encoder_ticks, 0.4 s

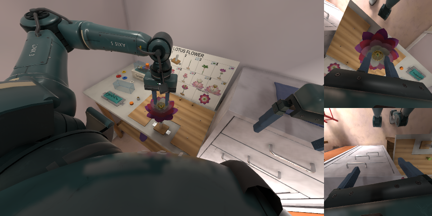R joints 133 40 -114 120 -59 80 -121, 356 -138 302, 0 0 -100, -20 98 0, 110. L joints 111 59 -107 127 -80 85 -89, 354 221 213, -1 0 -100, -43 90 0, 36. Torso joints 397. Base. Head 34 49. Camera 94 43 536, 55 36 -76, 55 -83 0
3565,2499,748,3409,1376,2955,667,110,3315,2722,832,3492,1142,3017,1036,36,397,0,0,2048,2430,2607

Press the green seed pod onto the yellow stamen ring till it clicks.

3565,2499,748,3409,1376,2955,667,110,3330,2721,847,3476,1165,3037,1026,40,397,0,0,2048,2430,2607
